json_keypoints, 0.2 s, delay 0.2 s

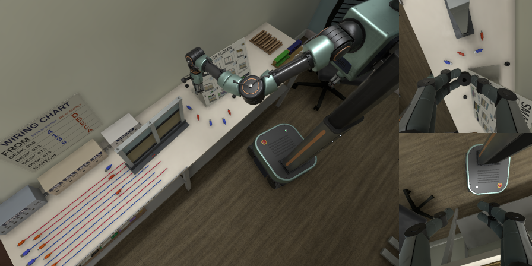R 130 -256 84, -5 4 -100, 2 100 4, 45, tips 0 -31 145, 12 30 146, -12 30 146. L 400 628 266, -2 -1 -100, 100 -3 -2, 17, tips 0 17 145, 12 -15 147, -12 -17 146. Base. Camera -274 971 1271, 39 -21 -90, -47 -88 0
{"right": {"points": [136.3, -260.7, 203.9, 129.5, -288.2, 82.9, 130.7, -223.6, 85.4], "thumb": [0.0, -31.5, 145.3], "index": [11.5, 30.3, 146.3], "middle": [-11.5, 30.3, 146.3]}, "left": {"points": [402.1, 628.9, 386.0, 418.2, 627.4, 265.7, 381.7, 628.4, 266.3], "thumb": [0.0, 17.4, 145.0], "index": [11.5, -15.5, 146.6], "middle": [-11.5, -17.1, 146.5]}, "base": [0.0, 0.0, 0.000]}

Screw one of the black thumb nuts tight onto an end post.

{"right": {"points": [136.3, -260.9, 203.8, 129.6, -288.5, 82.8, 130.8, -223.7, 85.4], "thumb": [0.0, -31.7, 145.3], "index": [11.5, 30.6, 146.3], "middle": [-11.5, 30.6, 146.3]}, "left": {"points": [402.2, 695.9, 422.9, 409.7, 698.8, 302.6, 389.1, 692.6, 303.1], "thumb": [0.0, 11.1, 142.5], "index": [11.5, -10.2, 144.0], "middle": [-11.5, -12.8, 144.4]}, "base": [0.0, 0.1, 0.000]}
